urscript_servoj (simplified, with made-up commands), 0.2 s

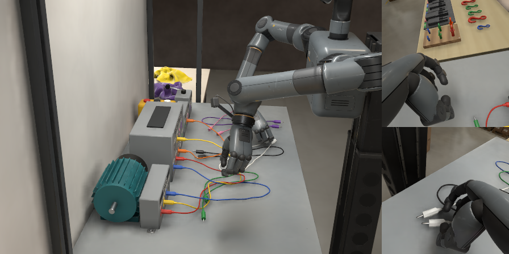R joints 71 72 -115 115 -57 46 104, 252 -156 18, -33 -20 -92, -34 94 -8, 10, tips 17 28 108, 26 64 109, 6 44 75, -13 40 67. L joints 80 120 -91 123 -110 78 -40, 411 470 203, 37 -6 -93, 29 -94 17, 9, tips 17 -28 107, 26 -65 109, 6 -43 75, -13 -40 66. Torso joints 726. Base. Camera 388 1640 847, 9 -91 -40, -99 -11 1
right: servoj([1.2433, 1.2624, -2.0112, 2.0013, -1.0007, 0.8107, 1.8084])
right: rq_move(229)
right: set_thumb([0.017, 0.028, 0.108])
right: set_index([0.026, 0.064, 0.109])
right: set_middle([0.006, 0.044, 0.075])
right: set_ring([-0.013, 0.040, 0.067])
left: servoj([1.3878, 2.0927, -1.5868, 2.1488, -1.9267, 1.3698, -0.6980])
left: rq_move(231)
left: set_thumb([0.017, -0.028, 0.107])
left: set_index([0.026, -0.065, 0.109])
left: set_middle([0.006, -0.043, 0.075])
left: set_ring([-0.013, -0.040, 0.066])
set_torso([0.726])
set_base([0.000, 0.000, 0.0000])

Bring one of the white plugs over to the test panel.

right: servoj([1.2121, 1.2413, -2.0157, 1.9741, -1.0053, 0.7866, 1.7946])
right: set_ring([-0.013, 0.041, 0.066])
left: servoj([1.3875, 2.0928, -1.5873, 2.1479, -1.9269, 1.3687, -0.6984])
left: rq_move(230)
left: set_thumb([0.017, -0.029, 0.107])
left: set_index([0.025, -0.064, 0.108])
left: set_middle([0.006, -0.044, 0.074])
set_base([0.000, 0.000, 0.0002])
